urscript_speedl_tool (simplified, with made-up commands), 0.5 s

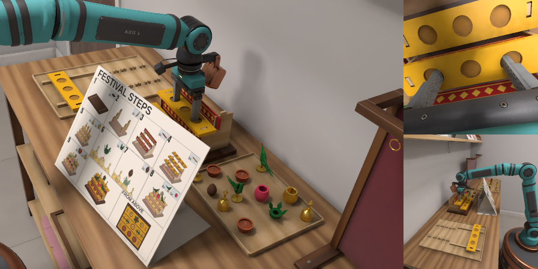R 17 667 1049, 0 100 0, -52 0 85, 97. Base. Camera 1543, 6 59 81, 100 -10 0

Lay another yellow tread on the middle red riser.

speedl(in_tool([0.001, -0.002, -0.003, 0.00, 0.00, 0.00]), a=5)
rq_move(0)
set_base([0.000, 0.000, 0.000])
